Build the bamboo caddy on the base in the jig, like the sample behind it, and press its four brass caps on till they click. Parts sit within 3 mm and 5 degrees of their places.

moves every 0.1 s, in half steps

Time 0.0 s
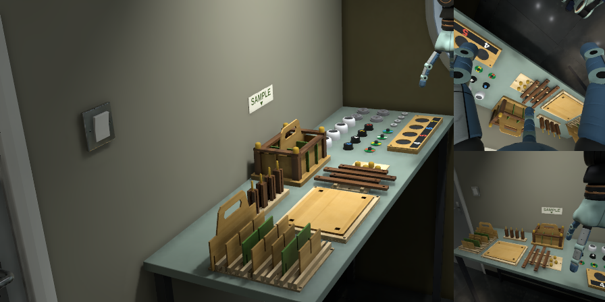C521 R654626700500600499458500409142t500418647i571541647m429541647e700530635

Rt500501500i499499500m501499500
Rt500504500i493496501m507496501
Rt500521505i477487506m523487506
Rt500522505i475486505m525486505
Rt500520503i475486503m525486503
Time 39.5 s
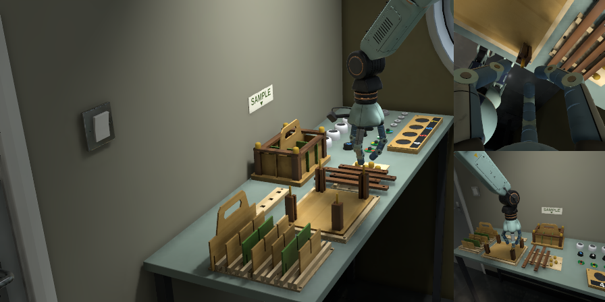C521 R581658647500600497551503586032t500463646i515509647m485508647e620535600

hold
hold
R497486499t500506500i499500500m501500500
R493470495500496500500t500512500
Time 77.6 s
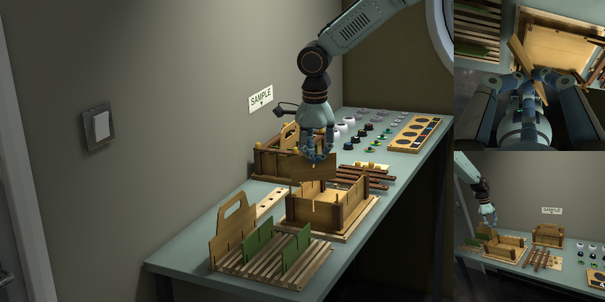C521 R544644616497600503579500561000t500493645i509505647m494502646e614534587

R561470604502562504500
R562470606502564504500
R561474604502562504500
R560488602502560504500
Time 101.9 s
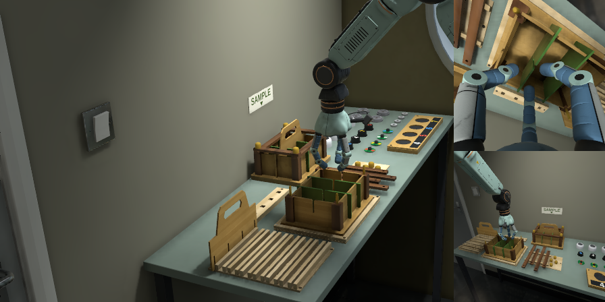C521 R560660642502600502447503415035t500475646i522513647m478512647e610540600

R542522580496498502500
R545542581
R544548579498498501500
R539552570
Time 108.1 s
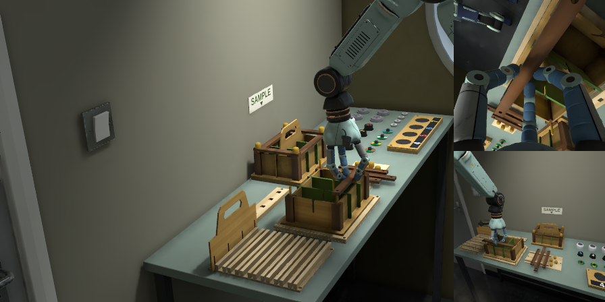C521 R565663624513599491415516550019t500476647i512507646m488508645e609539596

R500512500
R501512502
R500512500
R502512499
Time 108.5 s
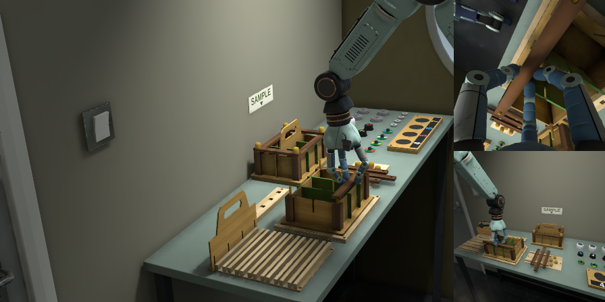C521 R565666624513599491415516550019t500476647i512507646m488508645e607540597

R500510500
R500510500t500509497i494496496m506496497
R500512500
R500512500
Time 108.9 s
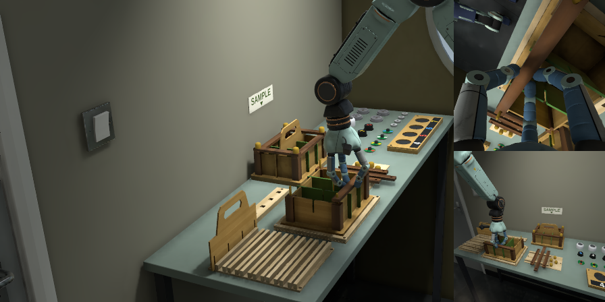C521 R565668624512599491415515550017t500477647i510508645m489508645e606541598

R500508500
R500504500
hold
hold
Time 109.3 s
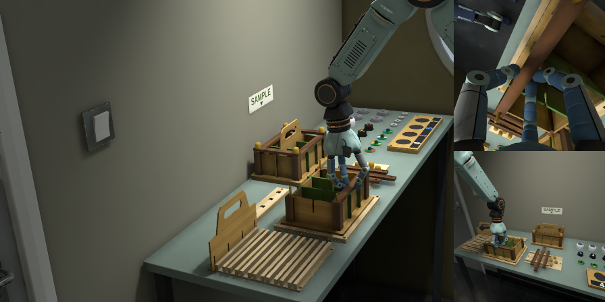C521 R565669624513599491415516550016t500477647i509508644m490508644e605542598

R500498500
Rt500506497i500497499m500497499
R500498500t500502499i507501501m493501501
Rt500498499i512504502m488504502
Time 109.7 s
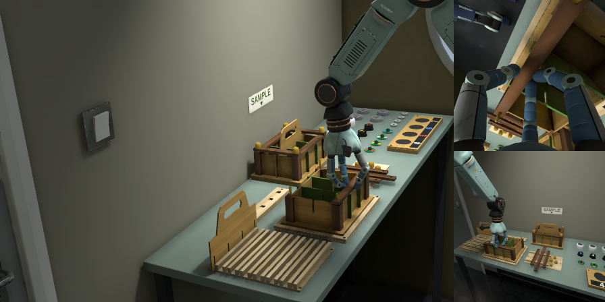C521 R565669624513599491415516550018t500476647i511509644m489509644e606542598

Rt500498500i512504503m488504503
Rt500498500i510504502m490504502
Ri504502501m496502501
Rm499500500
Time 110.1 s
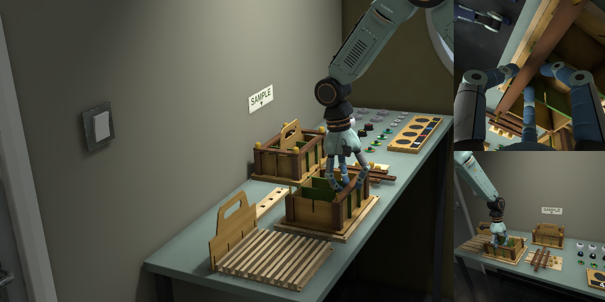C521 R565669624513599491415516550037t500474647i523513647m477513647e606542598

R500492500
R500478500i499499500
R502454504500498500500m501500500
R505424511500494500500
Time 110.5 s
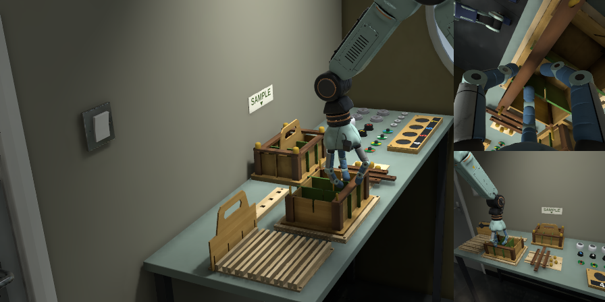C521 R565664624512599491415515550036t500474647i522513647m477513647e608539596

R513426536499474503500
R522460572497446508500
R530502597496428511500
R533536606496422511500
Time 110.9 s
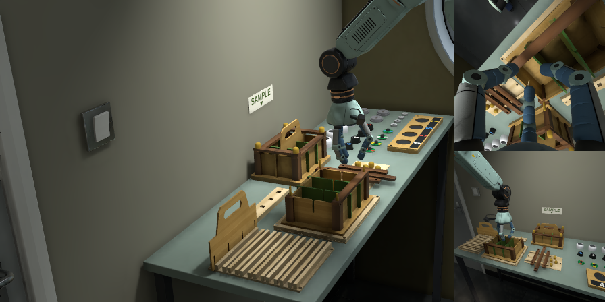C521 R569654635510599493404512524036t500474647i522513647m478513647e614537598

R534556604498422510500
R535562606501420511500
R533562606503420510500
R534560604504422507500
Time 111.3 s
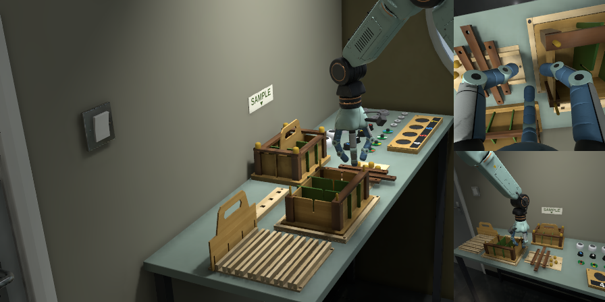C521 R576667661505600495409502459035t500474647i522513647m478513647e611545613

R532560600504424507500
R529554590504430507500
R525544572505444506500
R515530548504464504500
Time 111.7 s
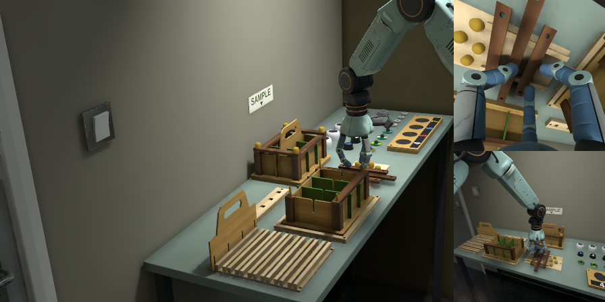C521 R583678681501600498441499419035t500474647i522512647m478513647e611555627

R508516525503480501500
R503508510
hold
R500500500
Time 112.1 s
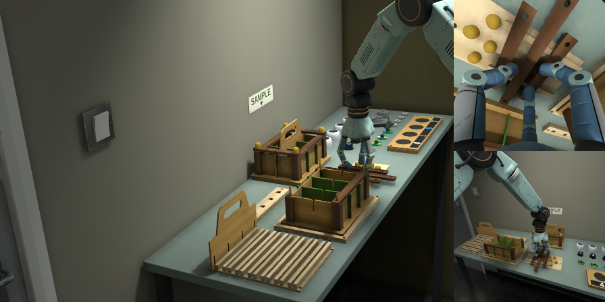C521 R584680684501600499449500414035t500474647i522512647m478513647e611557629

hold
R500504500t500502500i496498499m504498499
R500514500t500506498i492496497m508495497
R500522500t500502499i497499499m503498499
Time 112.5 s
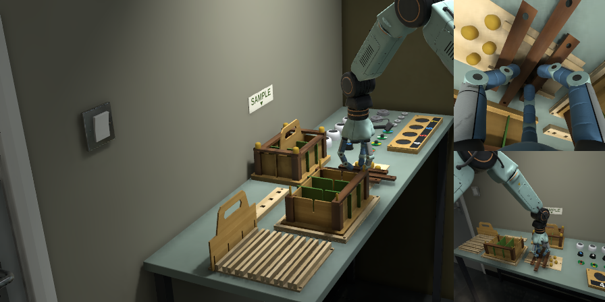C521 R584682684501600499448500414026t500477646i517510645m483510645e611558629

R500526500t500500501i502501501m498501501
R500524500t500498501
R500520500
R500512500
